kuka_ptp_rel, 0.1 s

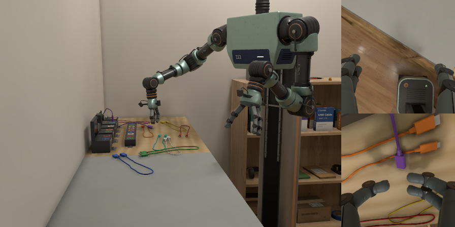R joints -20 64 93 67 -75 136, 335 -523 833, -6 7 -100, -69 -72 -1, 26, tips 0 -22 129, 12 21 131, -12 21 131. L joints -9 -1 136 -1 -102 89, 415 235 950, 41 0 -91, 0 -100 0, 126, tips 0 75 145, 12 -74 147, -12 -74 147. Torso joints 772. Base. Camera 1347 1128 1228, -55 -81 -17, -83 56 -1

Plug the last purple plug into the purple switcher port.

R: PTP_REL {A1 0.06, A2 -0.07, A3 0.01, A4 -0.23, A5 -0.15, A6 -0.02}
R: GRIP(26.6)
L: PTP_REL {A1 0.04, A2 -0.06, A3 -0.03, A4 -0.06, A5 -0.02, A6 -0.05}
